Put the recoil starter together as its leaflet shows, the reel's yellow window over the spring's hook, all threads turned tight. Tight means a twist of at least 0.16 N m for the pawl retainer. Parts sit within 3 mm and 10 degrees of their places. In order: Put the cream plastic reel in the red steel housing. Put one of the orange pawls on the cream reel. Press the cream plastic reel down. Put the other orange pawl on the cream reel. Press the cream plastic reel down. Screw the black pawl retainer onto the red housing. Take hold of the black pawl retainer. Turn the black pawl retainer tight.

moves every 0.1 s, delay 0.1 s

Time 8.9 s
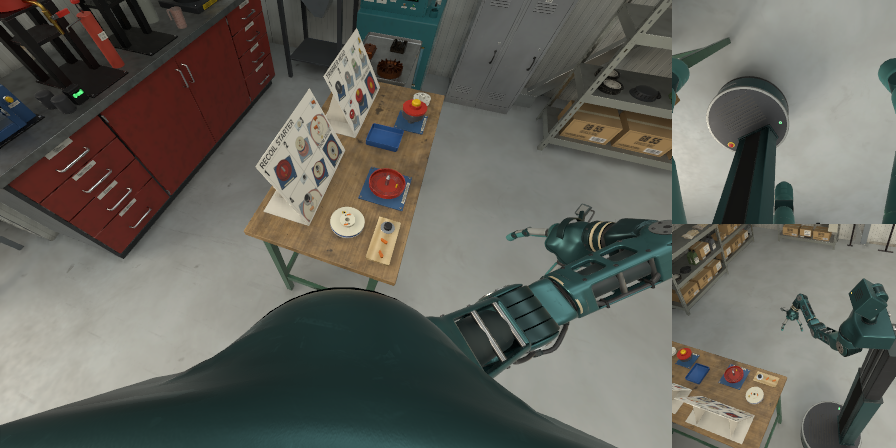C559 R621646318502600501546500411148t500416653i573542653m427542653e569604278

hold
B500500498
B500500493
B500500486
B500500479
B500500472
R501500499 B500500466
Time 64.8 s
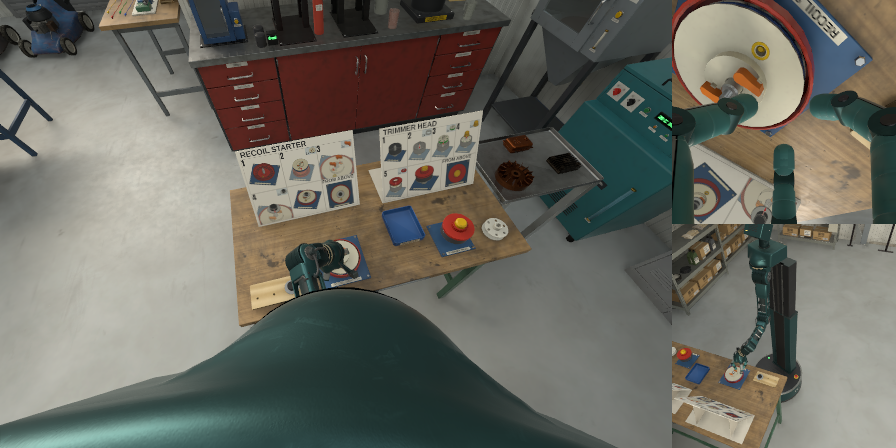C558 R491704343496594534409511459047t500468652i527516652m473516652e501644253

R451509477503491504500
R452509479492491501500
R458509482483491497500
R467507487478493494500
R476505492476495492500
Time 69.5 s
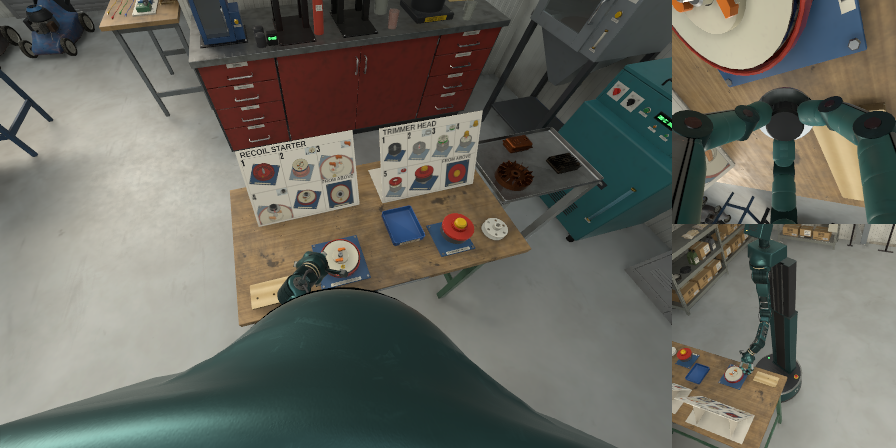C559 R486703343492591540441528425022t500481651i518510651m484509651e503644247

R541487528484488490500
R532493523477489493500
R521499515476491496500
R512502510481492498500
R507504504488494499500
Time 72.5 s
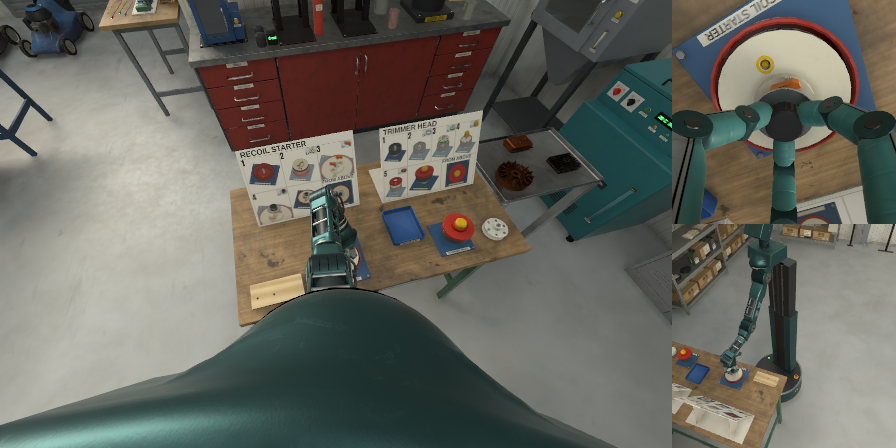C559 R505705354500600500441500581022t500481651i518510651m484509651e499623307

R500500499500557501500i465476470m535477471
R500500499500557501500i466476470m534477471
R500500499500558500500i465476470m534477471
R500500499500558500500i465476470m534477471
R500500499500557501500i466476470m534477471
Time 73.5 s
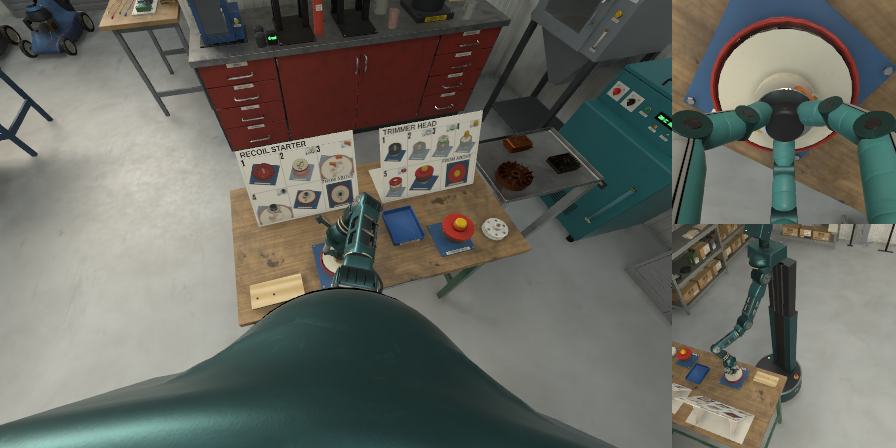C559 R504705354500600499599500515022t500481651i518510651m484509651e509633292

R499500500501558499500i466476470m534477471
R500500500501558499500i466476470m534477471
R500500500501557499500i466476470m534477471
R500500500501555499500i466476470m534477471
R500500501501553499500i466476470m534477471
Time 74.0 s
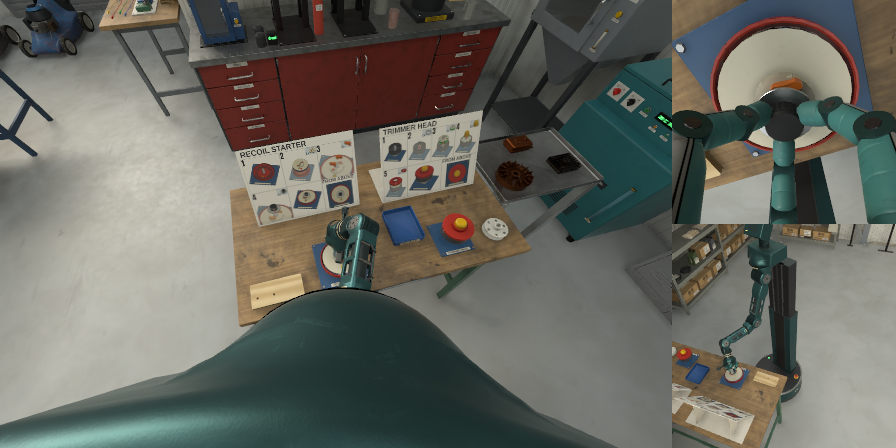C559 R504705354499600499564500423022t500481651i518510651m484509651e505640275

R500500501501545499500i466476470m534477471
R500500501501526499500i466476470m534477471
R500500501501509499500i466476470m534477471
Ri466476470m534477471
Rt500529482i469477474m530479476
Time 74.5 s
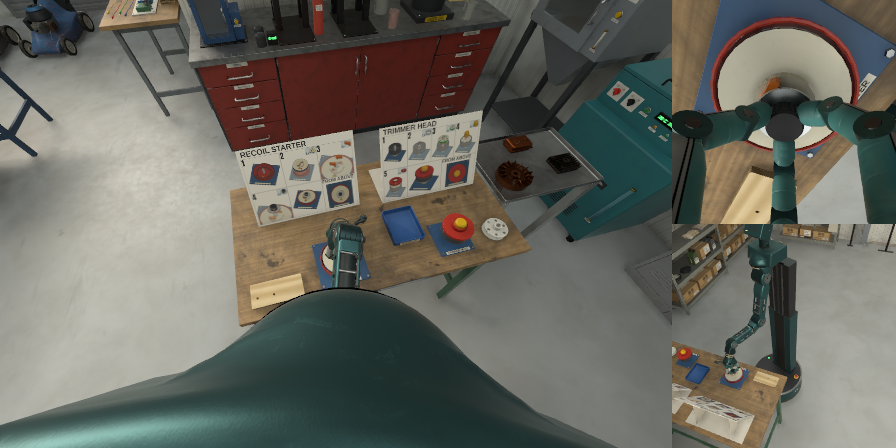C559 R504705354499600500518500402022t500481651i518510651m484509651e503642271

R500499501500499499500t500520489i478484485m521485486
R501498501500497499500t500505498i494496498m506496498
R501497501500492499500t500499500i501500500m499500500
R501497500500482500500t500499500
R501499500500471500500t500499499i501500499m499500499
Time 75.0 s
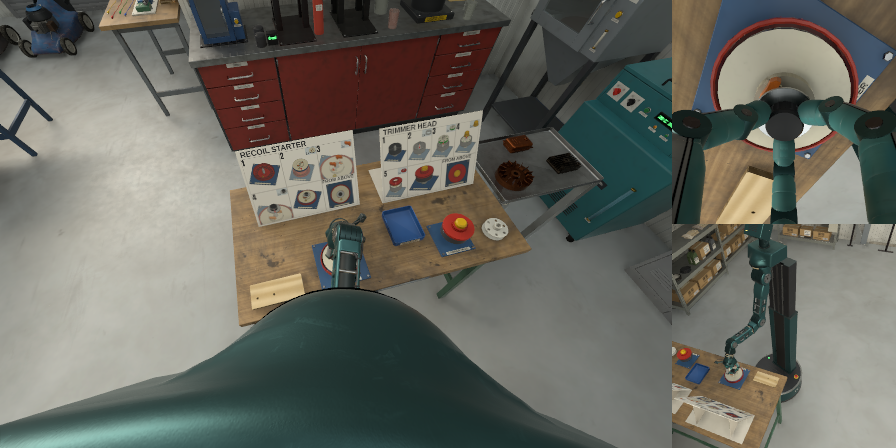C559 R504704354500600500526500403026t500478652i520511652m482510652e503641272

R501500500500459500500t500499499i501501499m499501499
R501500500500449500500t500496500i504502500m495503500
R501500500500445500500t500494500i505503501m494504500
R500500501500444501500t500496501i503502501m495503501
R500500501500443501500
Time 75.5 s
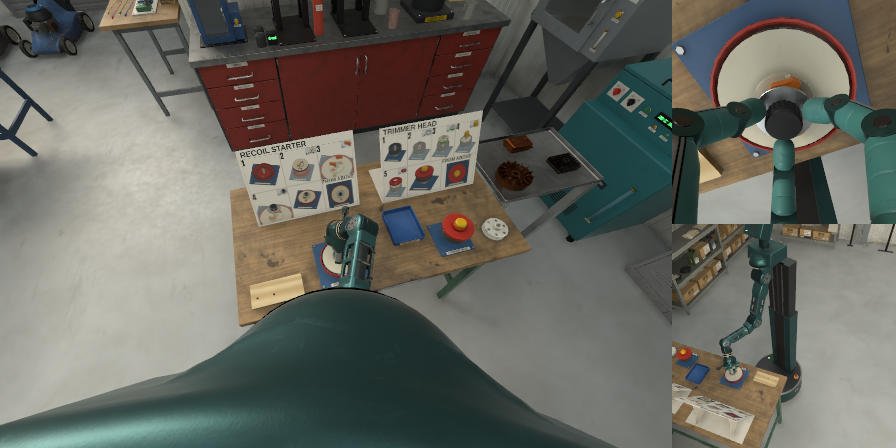C559 R504704354501600500588499453037t500473652i524514651m477513652e508638283

R500499501500443500500i500500501
R501499500499444500500
R500500500499444500500
R500500500499444500500
R499500500499444500500
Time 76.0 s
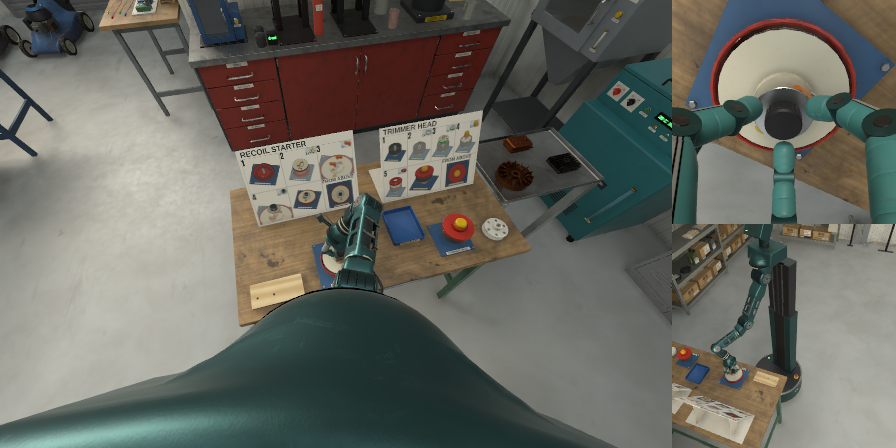C559 R504704354500600501587500550039t500472652i524514653m476514652e509627301

R500499501500445499500
R500499500500444499500
R499500500500444500500
R499500500500444500500
R499500500500444499500
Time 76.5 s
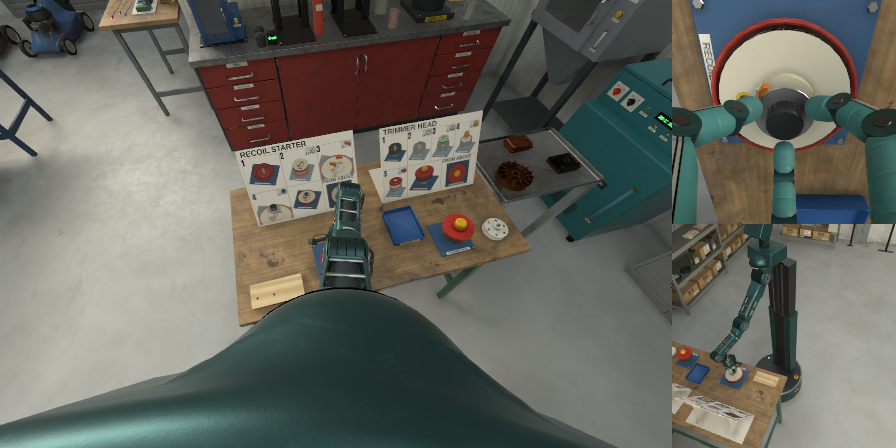C559 R504704354499600500505500600039t500472652i524514653m476514652e503620311

R499500500500444499500
R499500500500444499500
R500500499500444500500
R500500499500444500500
R500500499501444499500
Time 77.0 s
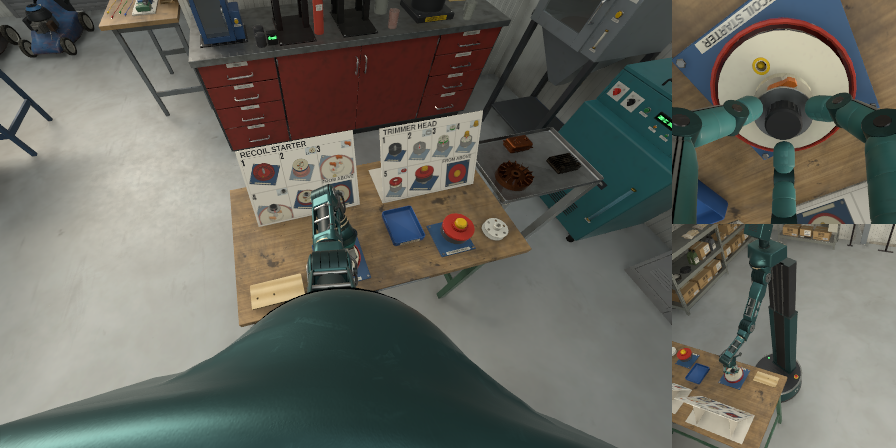C559 R504704354499600500418500557039t500472652i524514653m476514652e496629299

R500500500501444499500
R500501499500445500500
R500501499500445500500
R500500499501451500500
R500500500501471500500
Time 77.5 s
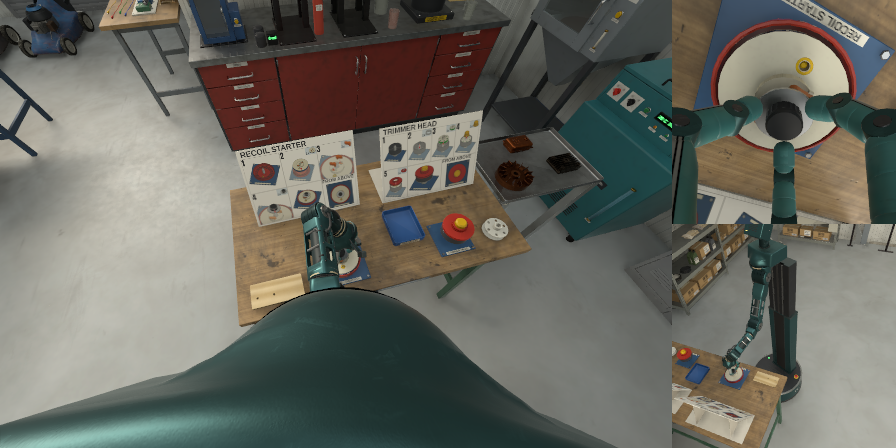C559 R504704354500600499407500463039t500472652i524514653m476514652e497638282

R500500500501489500500
hold
hold
hold
Rt500501500i499499500m501500500
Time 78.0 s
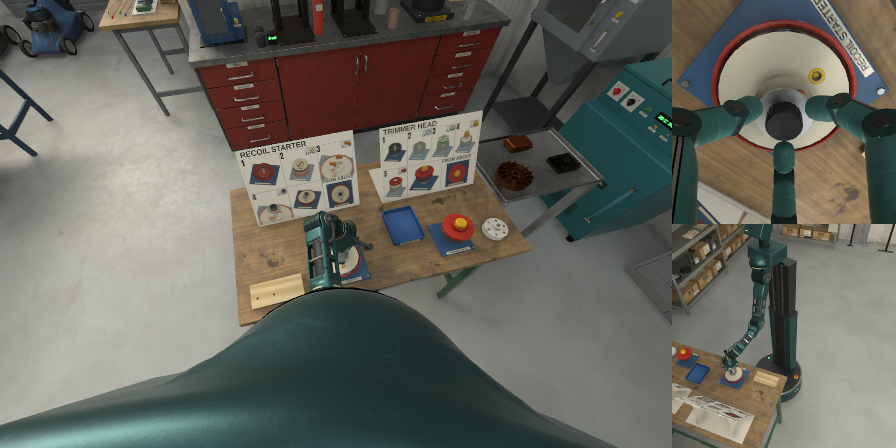C559 R504704354500600500415500447039t500472652i524514653m476514652e498639279

Rt500505500i495497500m504498500
hold
Rt500505500i495497500m504498500
Rt500505500i495497500m504498500
Rt500505500i495497500m504498500
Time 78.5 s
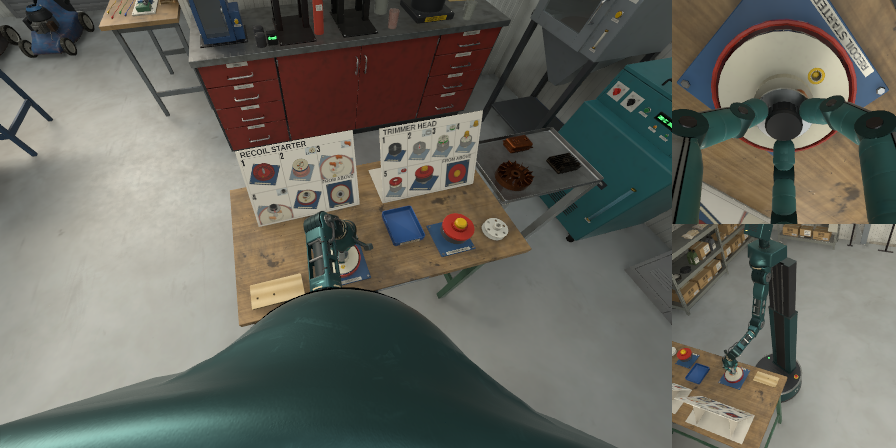C559 R504704354500600500415500447029t500478652i519511653m479512652e498639279

Rt500499500i500500499m504498500
Rt500509496i488493494m511494495
Rt500522488i473484482m526485483
Rt500526486i469482478m529483479
R500499500500501500500i470483479
R500499501500510500500t500524487
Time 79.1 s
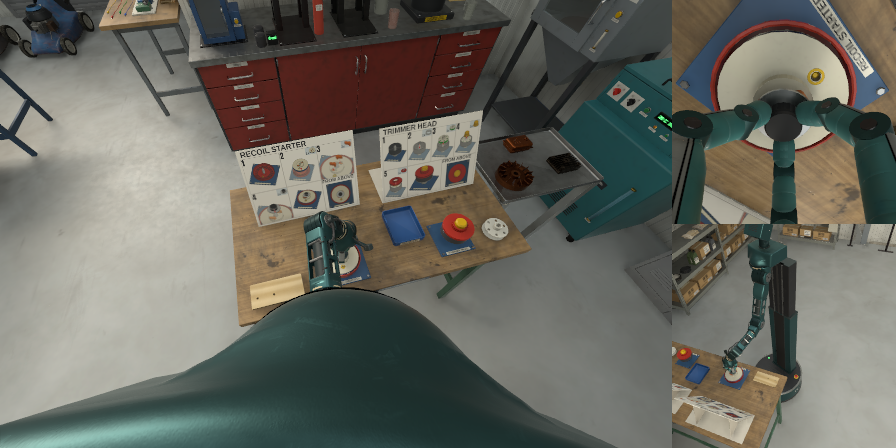C559 R504704354500600500415500448023t500480652i516509652m482510652e498639279

R500498501500523500500
R499498501500537500500t500524487m529483479
R500498501500549500500t500528484i467481475m533481475
R500498501500555500500t500531481i464479470m536479470
R500498501500557500500t500532480i463478468m538478468
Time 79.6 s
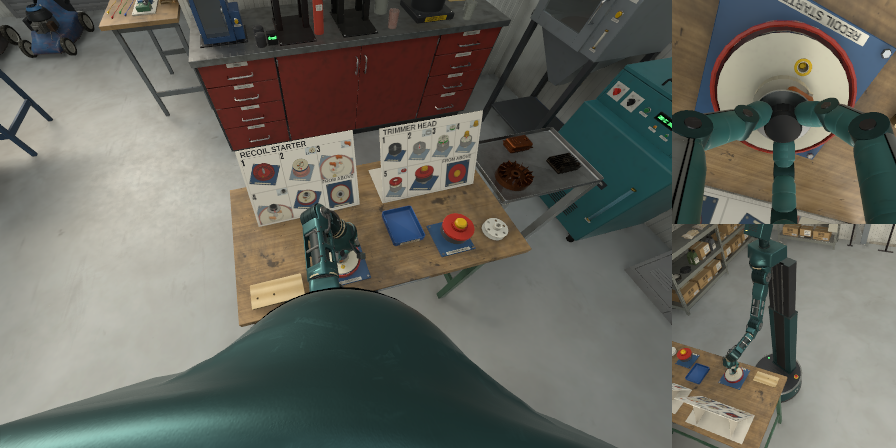C559 R504705354500600500400500503022t500481652i516509652m482510652e496633292

R500498501500557500500
R500498501500556501500
R501498501500556501500
R501498501500557501500
R501498501499557500500
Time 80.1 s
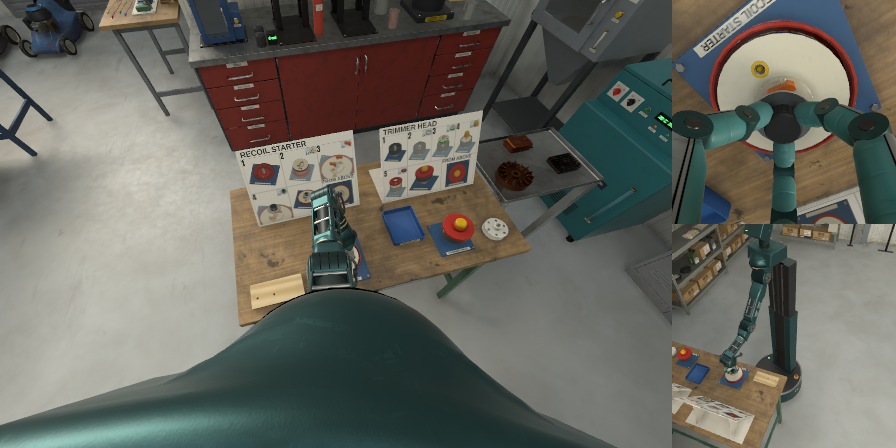C559 R504705354500600501449500586021t500481651i516509652m482510652e499622308

R501498501500557501500
R501498501500557501500
R502498500500557501500
R502498500500557501500
R502498500501557500500
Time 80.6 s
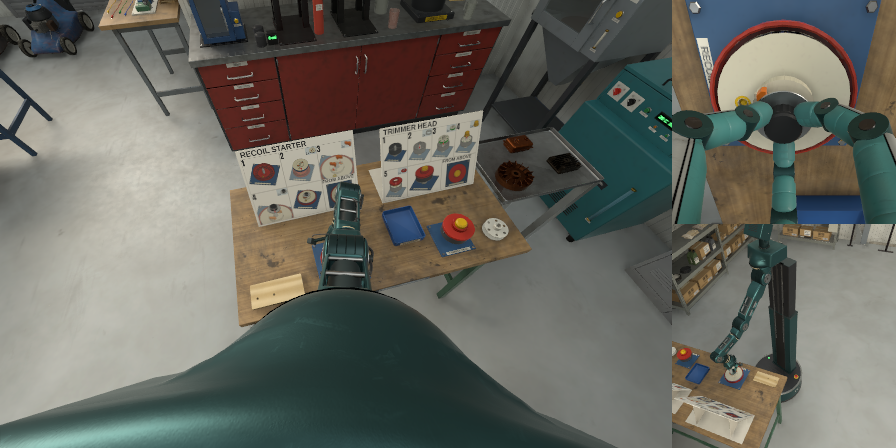C559 R504705354500600500546500589021t500481651i516509652m482510652e507622307

R501498499501557500500
R501498499501557501500
R501498499501557501500
R501498499500557500500
R501498499500557500500m538477467
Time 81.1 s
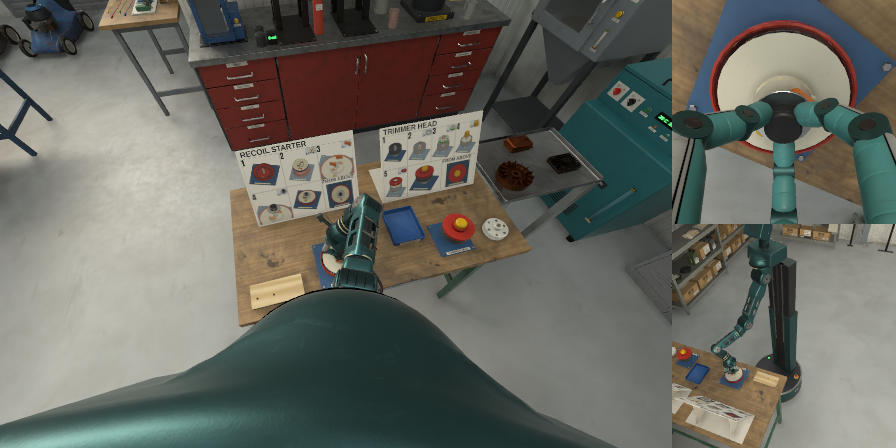C559 R504705354500600499600500509021t500481651i515509652m482510652e509634290

R501498498501557500500
R500498498501557500500
R500498498501557500500
R500498498501556500500
R499498498501553499500
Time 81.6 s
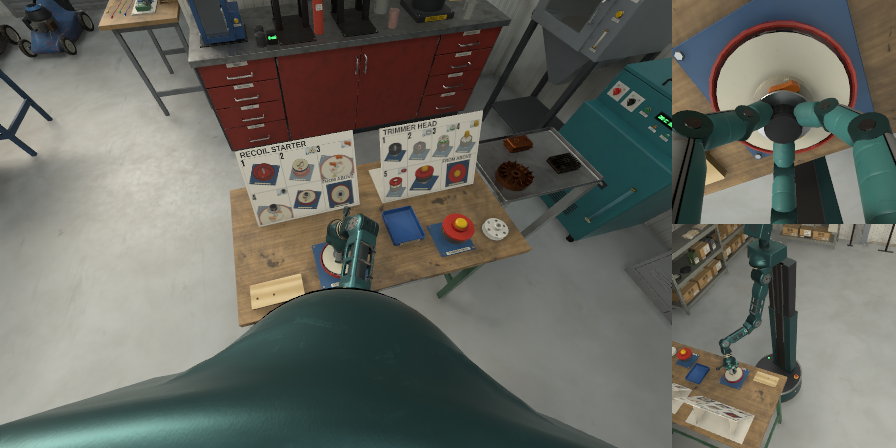C559 R504705354500600499560499420021t500481651i515509652m482510652e505641274

R499497499501541499500
R499497500501521500500
Ri463479469m537477467
R499497500m538477467
Rm538477467
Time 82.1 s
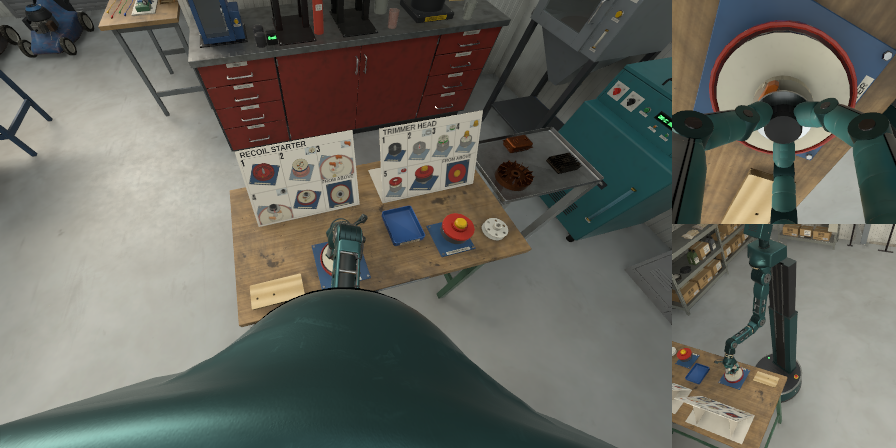C559 R504705354500600500518500402021t500481651i515509652m482510652e503642271

R499497500500499500500t500517492i479488488m522486487
R499497500500496500500t500501500i499500500m501500500
R499498500500489500500t500499500i501500500m499500500
R499498499500479500500t500499499m499500499
R500500499500467500500t500499499i500500499m499500499
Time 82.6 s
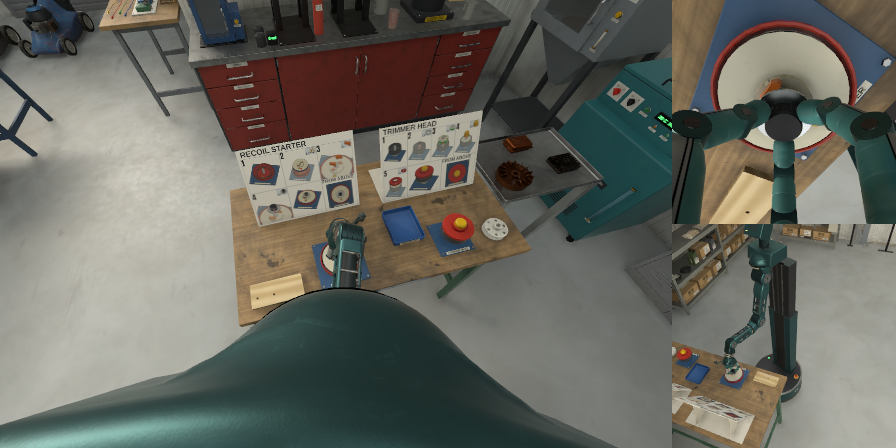C559 R504704354500600500533500406027t500478652i519511653m481511652e503641272

R500500500500455500500t500499500i500500499m498501500
R500500500500448500500t500495500i506503499m495503500
R500500500500445501500t500493500i507504499
R500500501500444501500t500496500m497502500
R501500501500444500500i502501500
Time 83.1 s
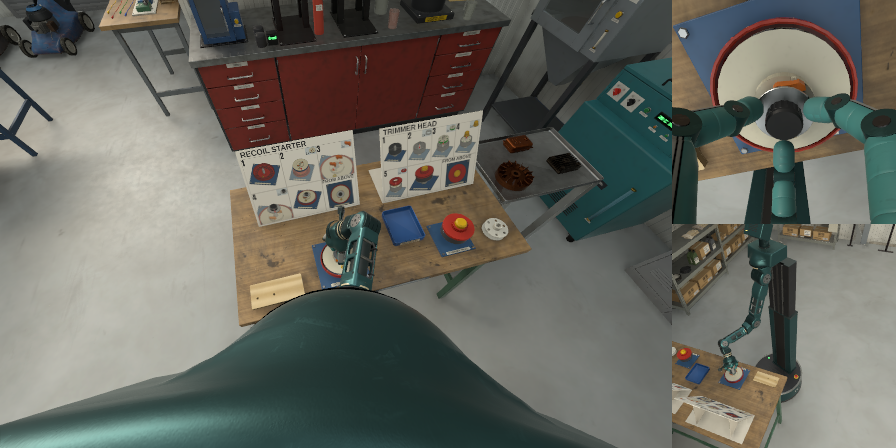C559 R504704354500600500595500468040t500471652i525514652m476514652e508637284

R501500501499444500500i500500501
R500500500499444500500
R500499500499444500500
R500499500500444500500
R500499501500444500500
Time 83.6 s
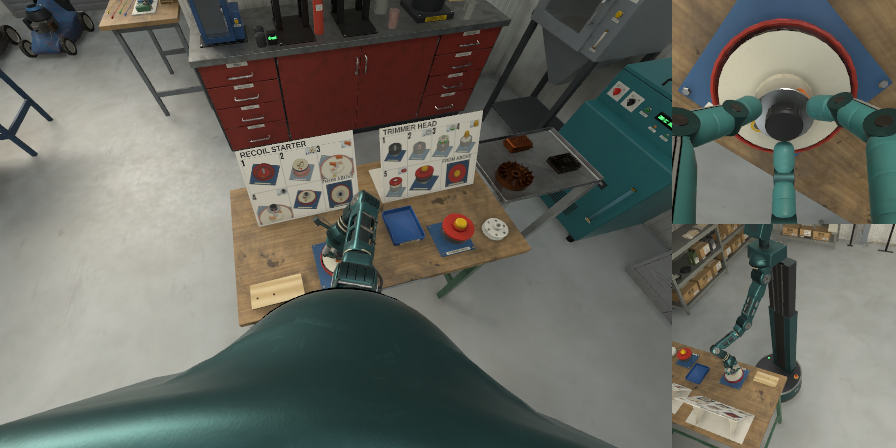C559 R504704354500600501578500563040t500472652i525514653m476514652e509627302

R499500500500444499500
R500500500499444499500
R500500500499444499500
R499499500500444500500
R499500500500444500500
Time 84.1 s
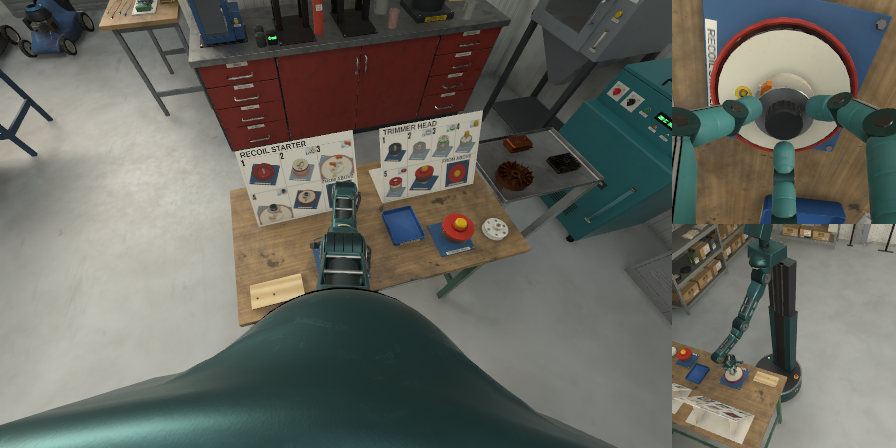C559 R504704354499600500488500599040t500472652i525514653m476514652e502620311

R499500500500444499500
R499500500500444499500
R500500499501444500500
R500500499501444500500
R500500499500444500500
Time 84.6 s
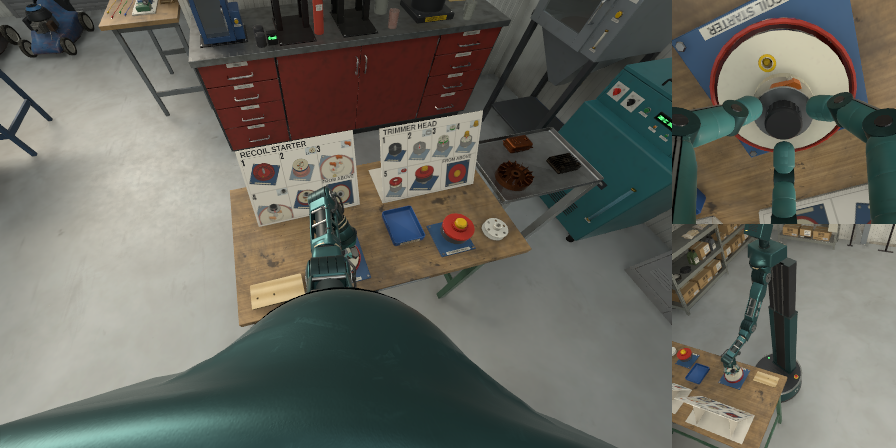C559 R504704354499600500410499543040t500472652i525514653m476514652e496630298

R500500500500444499500
R500501499501444500500
R500501499501444500500
R500500499501457500500
R500500500501478500500
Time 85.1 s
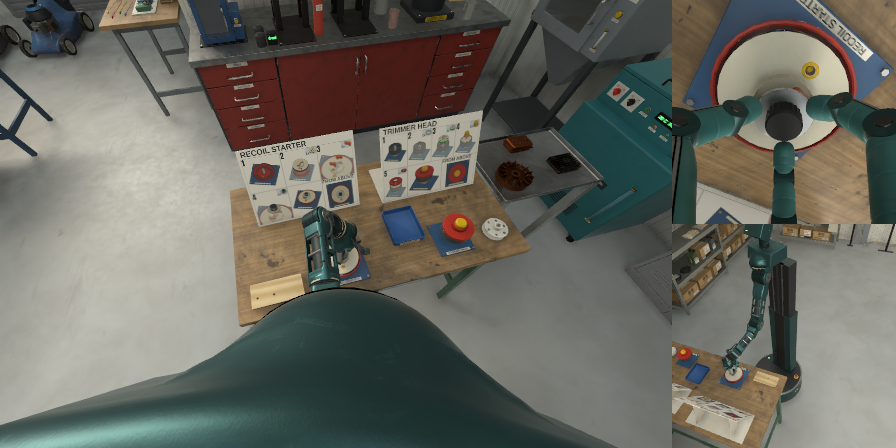C559 R504704354500600499412500452040t500472652i525514653m476514652e498638281

hold
hold
hold
hold
Rt500502501i497498500m501499501
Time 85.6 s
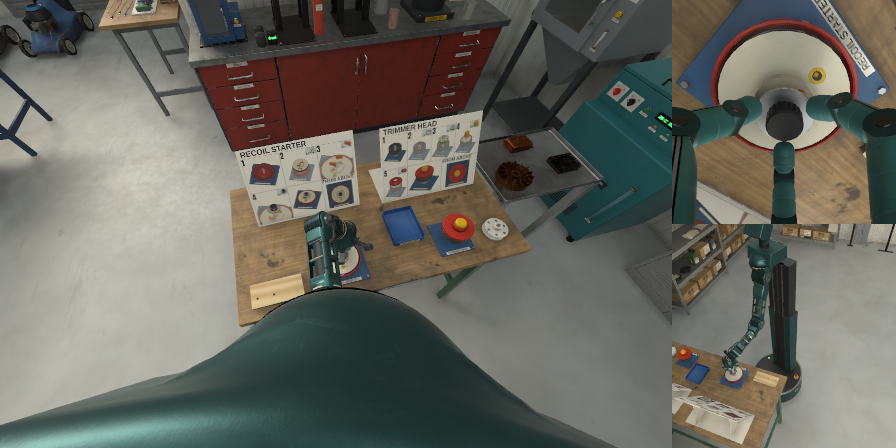C559 R504704354500600500415500448040t500472652i525514653m476514652e498639279

Rt500504501i495497500m503498501
Rt500505500m504498500
Rt500506500i495497500m505497500
Rt500506500i495497500m505497500
Rt500505500i495497500m505497500
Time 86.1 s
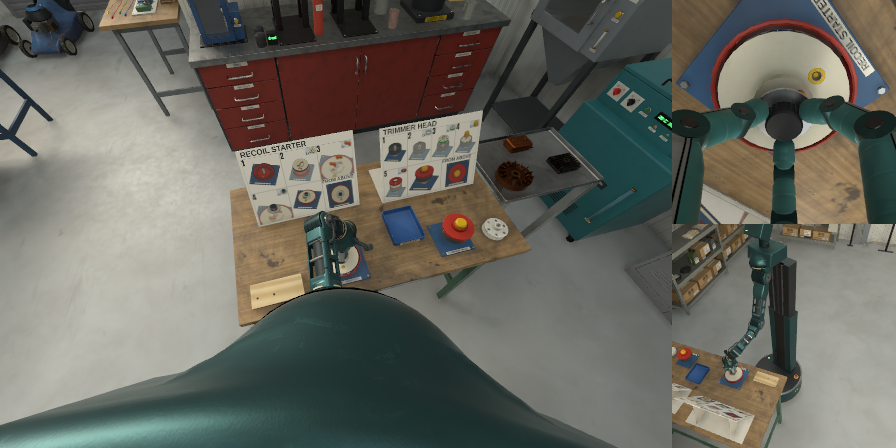C559 R504704354500600500415500448027t500478653i519511653m480511653e498639280

Rt500502499i498499499m502499499
Rt500514493i482490490m517490490
R500500500t500526485i468482477m532482477
Rt500534478i461477466m539477466
R500498500500502500500m538478467
R500498500500513500500t500527484i467481474m533481476
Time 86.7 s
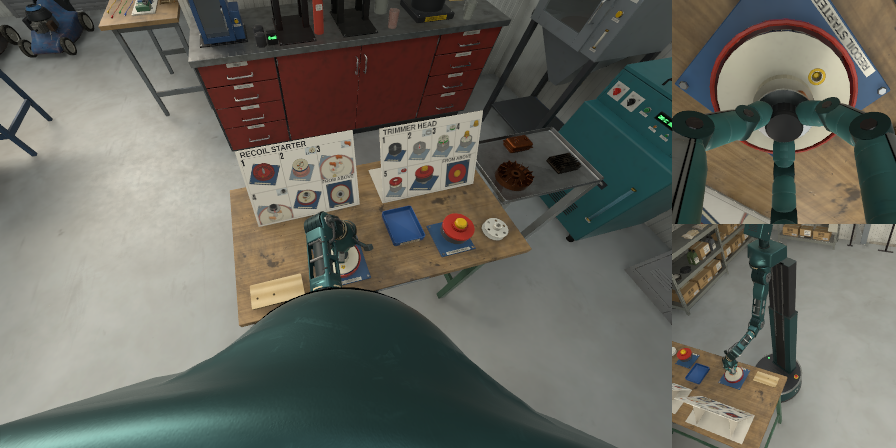C559 R504705354500600500415500448022t500481652i517510652m483510651e498639279

R500498500500527500500t500523487i471483479m528484481
R499498499500542500500i471483480
R499498500500551499500
R499498500499555499500t500524486i469482477m530483479
R499498500499556500500t500527484i466480473m534481475
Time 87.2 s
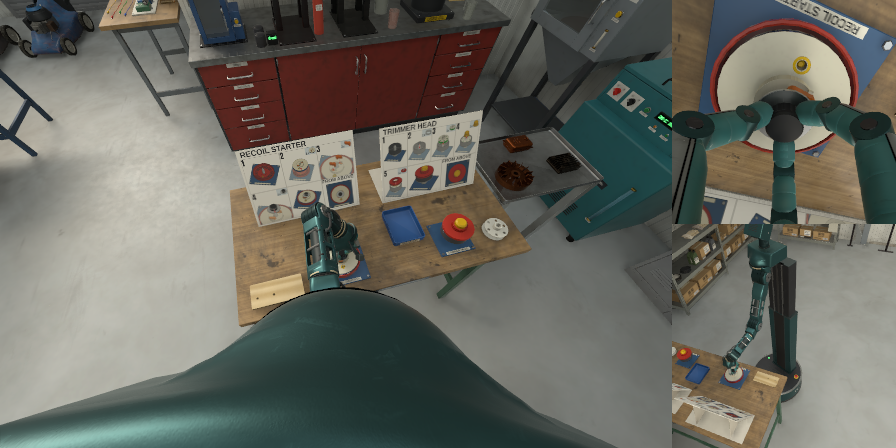C559 R504705354500600500400500509022t500481652i517510652m483510651e496633293

R500498500500557500500t500530481i463479469m537479471
R500498500500557500500t500532480i462478467m538478469
R500498500499556500500
R500498501499556501500t500531480
R500498501500556501500
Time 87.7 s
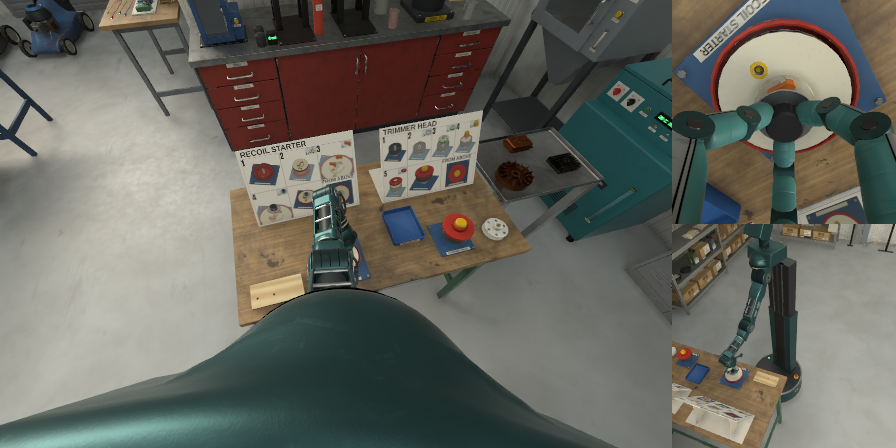C559 R504705354500600500455500589022t500482652i517510652m483510651e500621309

R500498501500557500500
R500498501500557500500
R500498501500557501500
R500498501500556501500
R501498501501556500500
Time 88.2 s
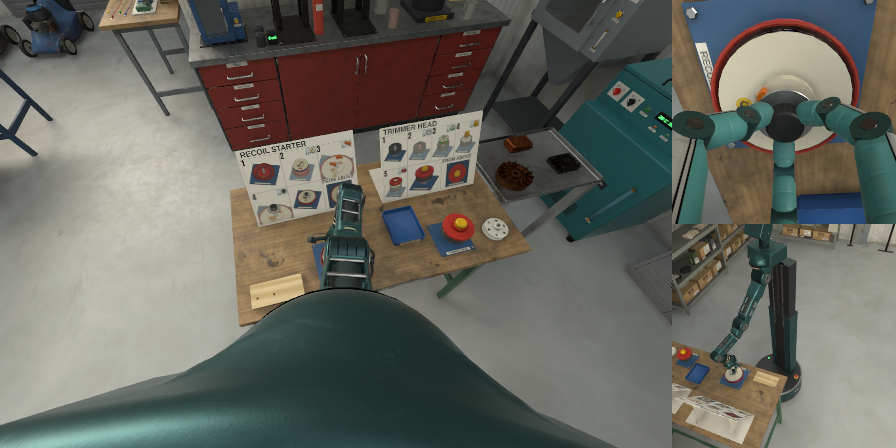C559 R504705353500600500552500586022t500482652i517510652m483510651e508623307

R501498501501556500500
R501498501501557500500
R501498501500557501500
R501498500501557501500
R501498500501556500500
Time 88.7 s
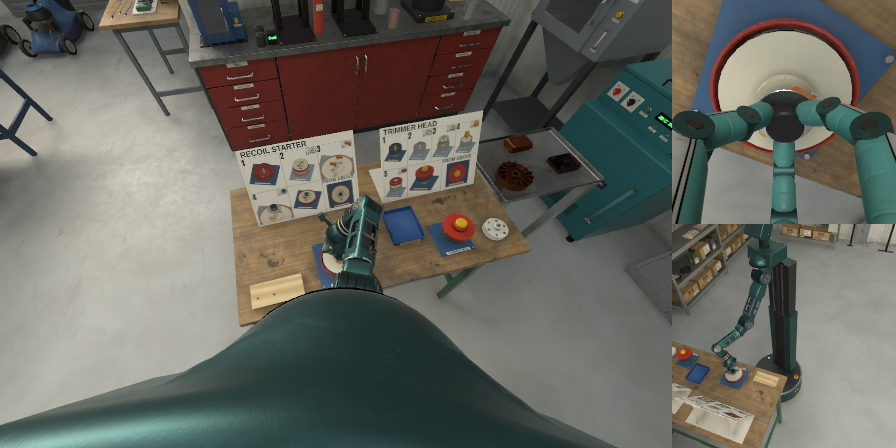C559 R504705354500600499600500502022t500482652i517510652m483510651e509635289

R501498500501557500500
R501498500501556500500
R501498499501556500500
R501498499500554499500
R501498499500551499500
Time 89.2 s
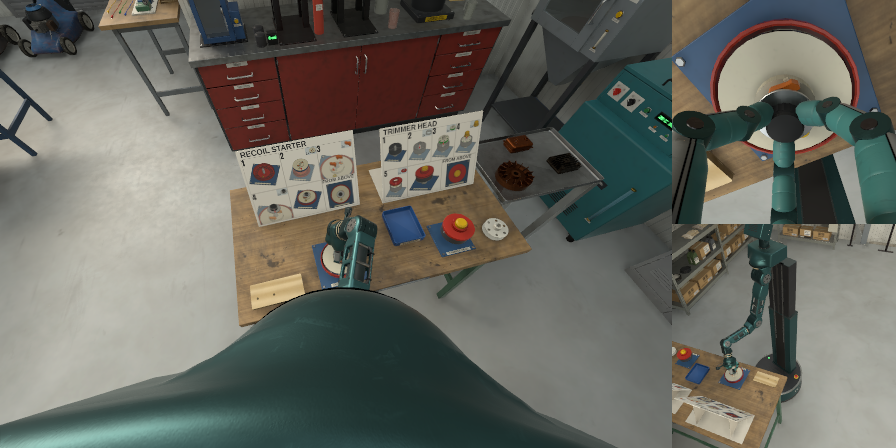C559 R504705354500600499556500417022t500482652i517510652m483510651e505641273

R501497499501535500500
R500497499502515500500
hold
hold
R501497499500497499500t500527484i465481473m534482475
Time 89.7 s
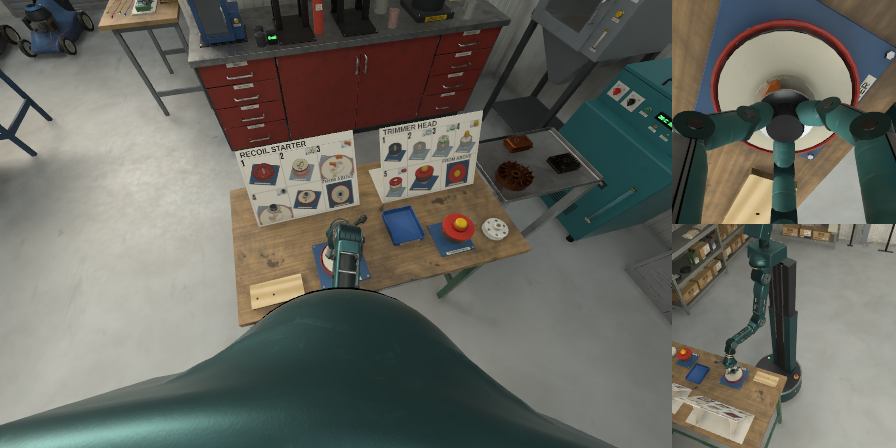C559 R504705354499600500518500402022t500482652i517510652m483510651e503642270

R501497499500493499500t500512494i484491491m516492492
R501497499500484500500t500499500i500500501m500500501
R501498499500474500500t500499500i501500500m499500500
R501499499500461500500t500499499i501500499m499500499
R501500499500451500500t500499499i501501499m499500499
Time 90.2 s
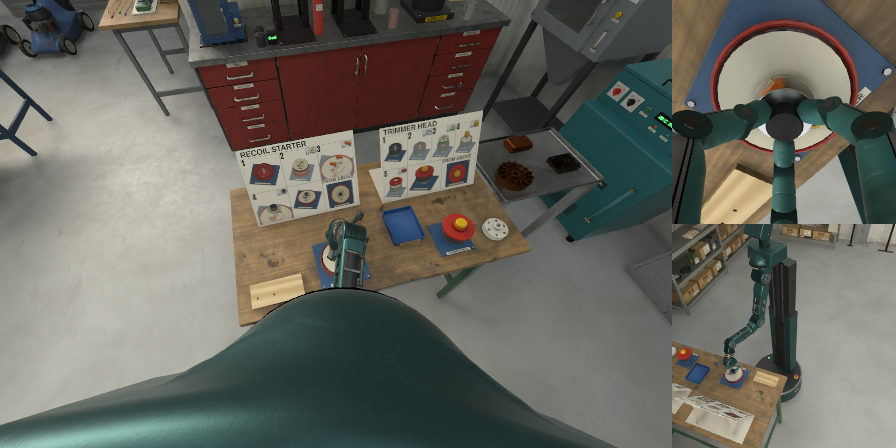C559 R504705354500600500545500411027t500478652i519511653m481511653e505641274

R500500500500445501500t500498499i504502499m497502499
R500500500500444501500t500495500i505503500m494503500
R500500500500444500500t500494500m496502500
R500500500500444500500t500496501m498501501
R500500501499444500500
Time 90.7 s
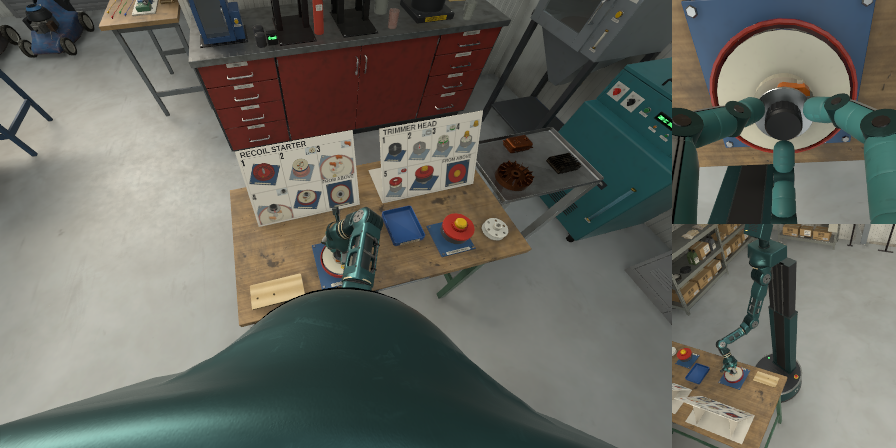C559 R504705354500600501599500487039t500472652i524514652m476514652e509635289

R500500501499444500500
R500500500499444500500
R500499500499444500500
R499499500500444500500m499500500
R499499500500444500500
